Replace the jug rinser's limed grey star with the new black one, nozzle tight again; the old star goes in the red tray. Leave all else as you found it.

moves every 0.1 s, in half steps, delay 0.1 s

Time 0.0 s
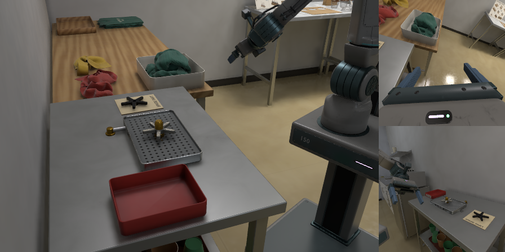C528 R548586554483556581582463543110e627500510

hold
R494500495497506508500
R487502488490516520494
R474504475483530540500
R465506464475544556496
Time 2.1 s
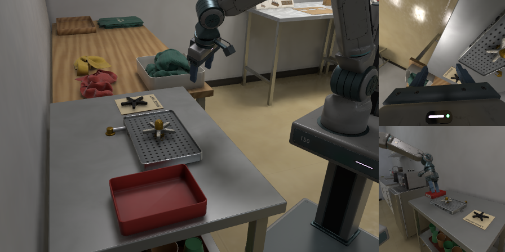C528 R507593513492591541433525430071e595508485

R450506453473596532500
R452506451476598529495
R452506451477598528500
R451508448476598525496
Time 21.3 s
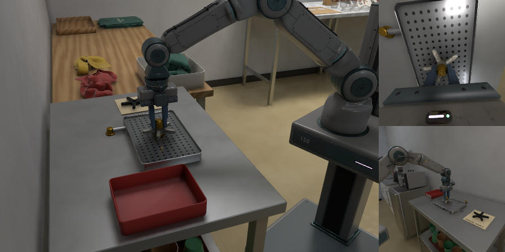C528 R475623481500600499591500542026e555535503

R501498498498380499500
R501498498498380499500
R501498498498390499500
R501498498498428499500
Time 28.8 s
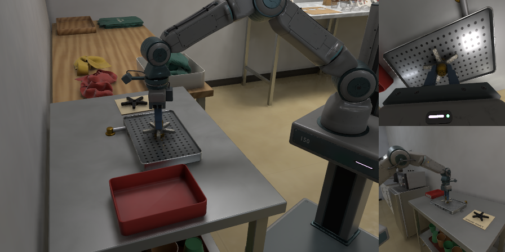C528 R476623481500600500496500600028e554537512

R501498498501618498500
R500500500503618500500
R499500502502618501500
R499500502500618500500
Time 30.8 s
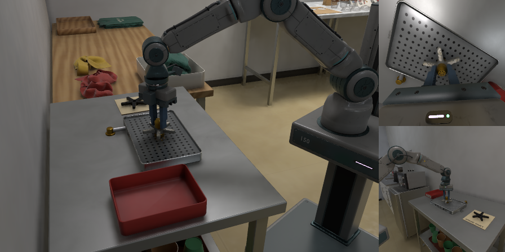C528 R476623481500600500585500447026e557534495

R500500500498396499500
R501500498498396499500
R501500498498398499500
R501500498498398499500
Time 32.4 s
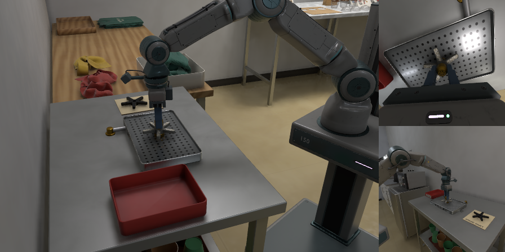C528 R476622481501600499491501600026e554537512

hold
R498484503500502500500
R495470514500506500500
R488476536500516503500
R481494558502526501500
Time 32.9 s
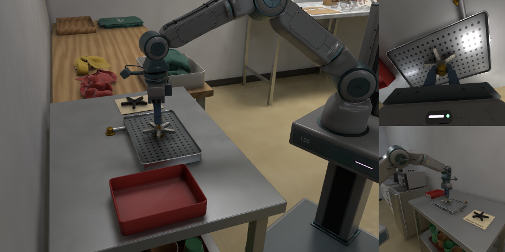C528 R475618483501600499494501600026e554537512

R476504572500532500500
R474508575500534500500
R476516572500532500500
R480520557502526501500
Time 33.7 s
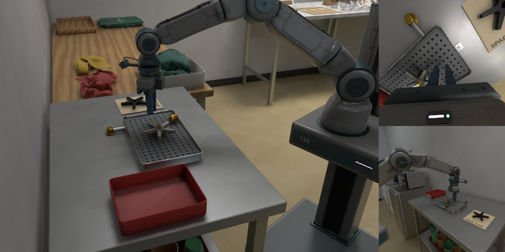C528 R468621503500600499525501597015e552541518

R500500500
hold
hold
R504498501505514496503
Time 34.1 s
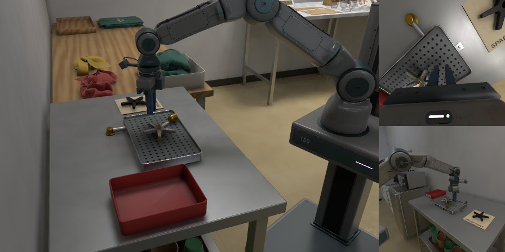C528 R468621503500600499525501597015e552541518

R509496502510532493507
R514492501517552490500
R522492504526568489505
R525490504533580490500
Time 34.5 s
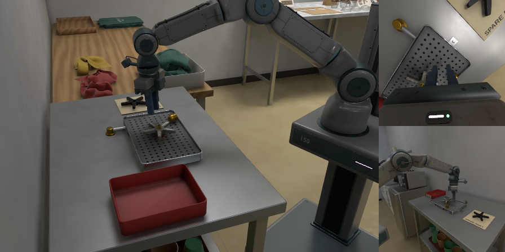C528 R471620503508599509555488583027e551542512

R526490502537584490504
R525492504541584496500
R526494505543582500504
R526494505548580503500
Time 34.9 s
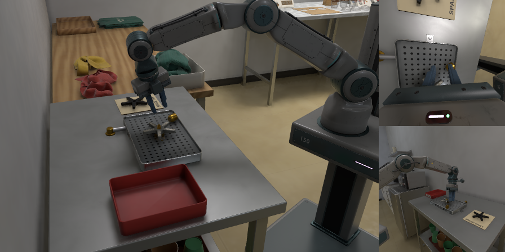C528 R475619504521595525587471540035e548545504

R525496504551578506503
R526498502554576511500
R526498502555574514500
R525498504555568516500
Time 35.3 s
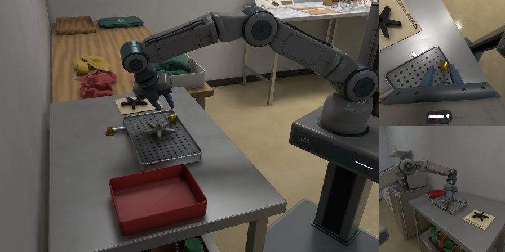C528 R481618505534584542594473478038e546550493

R520502503552560517500
R517502500542544514500
R513500500529528512503
R506500502515514506500
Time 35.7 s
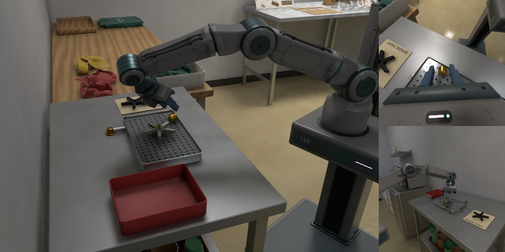C528 R485618505544573553579496439038e544557486

hold
hold
hold
hold
hold
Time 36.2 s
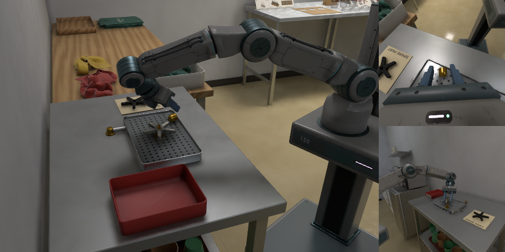C528 R485618505545571554577500436041e544558485

R501522498500498500500
R503542500
R503552500
R500544500
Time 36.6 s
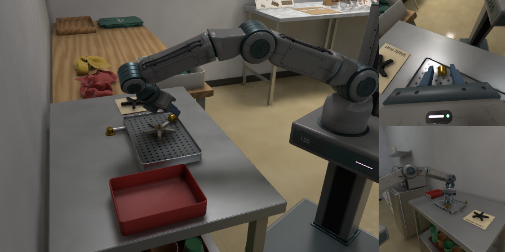C528 R485625505545571554577500436041e543560484

R500528500
R500514500
hold
hold
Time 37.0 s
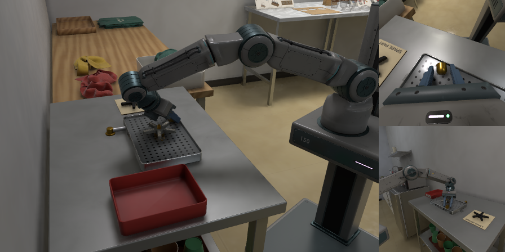C528 R485629505544571554577500437041e543561484

R500500500500498500474
hold
hold
hold
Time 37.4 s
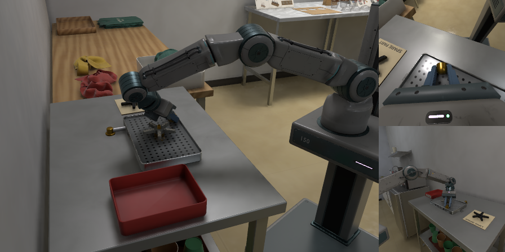C528 R485629505544571555578500437026e543561484

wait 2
R500480500497500500500
R497464500493500502500
R493462500482500511500
R487474500471500518500
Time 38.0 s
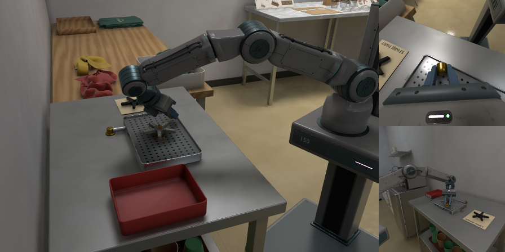C528 R485625505543574552578499437026e543559485

R484484501462500524500
R483490500458500526500
R480494500457498528500
R478496499458498529500
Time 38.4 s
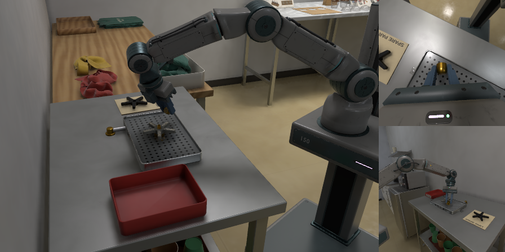C528 R481622505527592527579495439026e550543495

R480498497458498529500
R480498497458498529500
R480498500457498530500
R480498500457498530500
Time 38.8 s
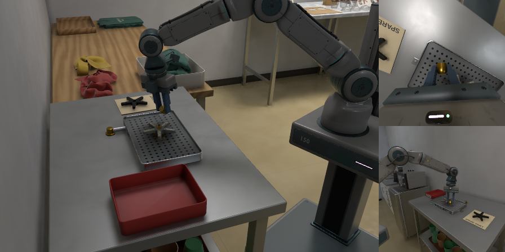C528 R477621504506600499581494442026e556534507

R481500498458498529500
R480504497460498530500
R478504499460498530500
R480504500460498530500
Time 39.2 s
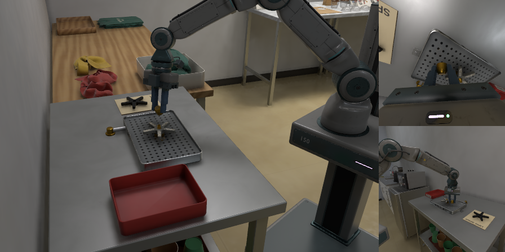C528 R473622504488596474583495444026e560531517

R481504498460498530500
R481506498462498531500
R483510500466498529500
R487514500469498524500
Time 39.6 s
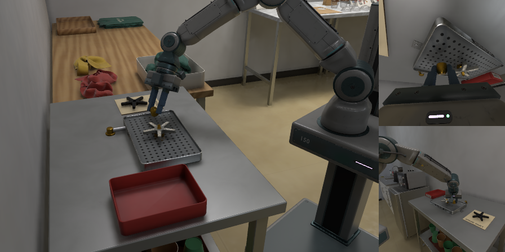C528 R469622504468579448585499447026e564533537

R491522498480500517500
R496526499488500509500
R498518499
R500508500
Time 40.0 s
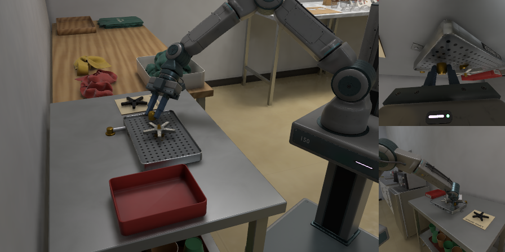C528 R467626504462570440585500447026e564538545

hold
hold
R500502500
R500504500
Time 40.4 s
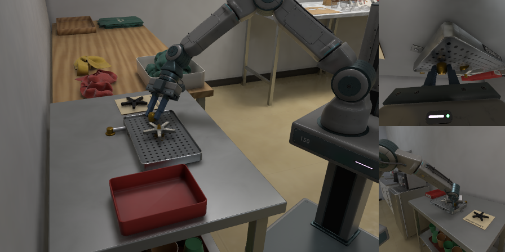C528 R467627504462570440585500447026e563539545

R500508500
R500510500
R500510500
R500500500
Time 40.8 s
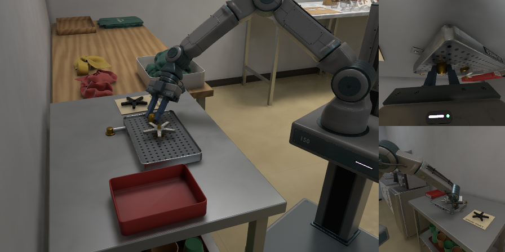C528 R467628504462570440585500447026e563540546

hold
hold
hold
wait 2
R500500500500500500516
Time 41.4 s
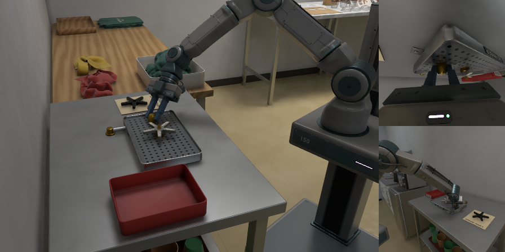C528 R467628504462570440585500447026e563540546

hold
hold
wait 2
R500484500
R500466500
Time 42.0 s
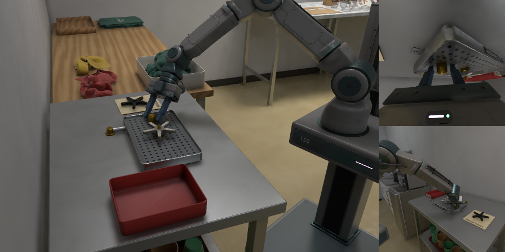C528 R467628504462570440585500447042e563540546

R505450494510494513500
R512450484526484529500
R518458476543474542500
R520472470554468548500
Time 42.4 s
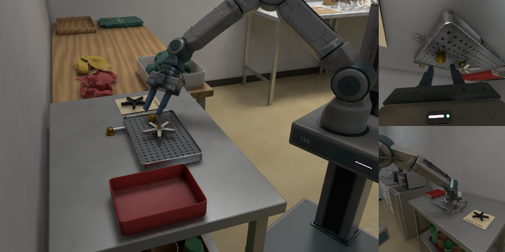C528 R468620503459571443587512452042e568533544

R520480470560464547500
R523482470562462547500
R523484470566462542500
R522488467568464539497
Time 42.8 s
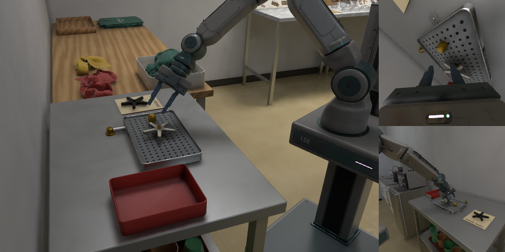C528 R472615497445574462583554487042e575523537

R520492470564466531497
R519496474559470524500
R516498479554474521500
R516500479551478516500
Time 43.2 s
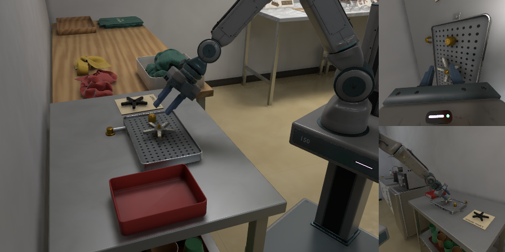C528 R477614491435573481566568534039e580514518

R515502484548480513500
R513502482544482511500e518496396
R513502482546482509496e517502400
R513504482547482508500
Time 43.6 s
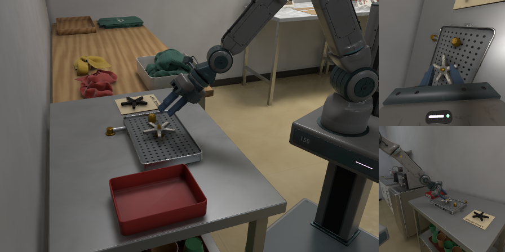C528 R480614486429570494551557564039e584512496

R514506481550482507500
R514506481551482506500
R517506478556480505500
R517504478558482503497
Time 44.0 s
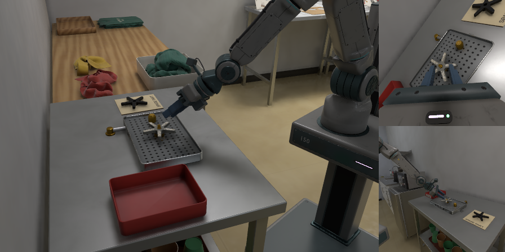C528 R483616483425566508539533586035e588514475

R516502479549486502500
R511500486534490501500
R505500496517496500500
hold
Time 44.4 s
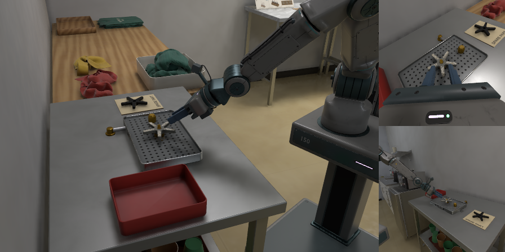C528 R486617479423560521528502596032e596524450

hold
R500500500500500500500
R497504500500498500500
R486522502501494498500e476506509
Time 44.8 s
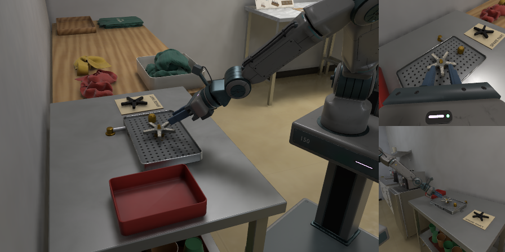C528 R486617478423560522527501596032e596525450

R478538506500492497500e456512515
R476548505500492497500e453518512
R483542502498492499490e461518506
R493528500e477514500
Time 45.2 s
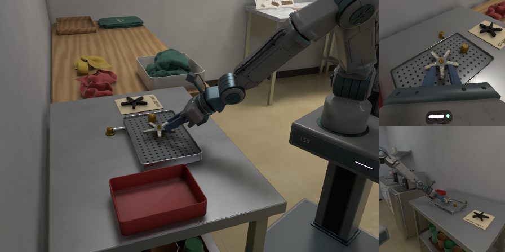C528 R482624480423561518523500597029e589527451

R498512499500498500500
hold
hold
R500500500500500500478
